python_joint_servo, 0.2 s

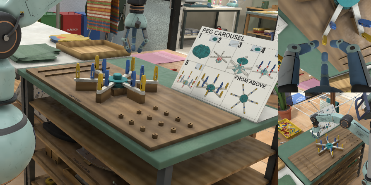R joints -18 49 50 -3 74 -97, 621 205 1000, 0 0 -100, -43 90 -1, 31, tips 0 -24 146, 20 12 147, -20 12 147. Torso joints 285. Base. Camera -295 -907 1302, 62 71 -32, 77 -63 8
arm.servo_j([-0.319, 0.856, 0.871, -0.047, 1.292, -1.688])
arm.gripper.move(0.031)
arm.move_thumb(0.000, -0.024, 0.146)
arm.move_index(0.020, 0.012, 0.147)
arm.move_middle(-0.020, 0.012, 0.147)
torso.move(0.285)
base.move(0.000, 0.000, 0.000)

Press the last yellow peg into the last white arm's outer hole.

arm.servo_j([-0.322, 0.911, 0.874, -0.044, 1.227, -1.739])
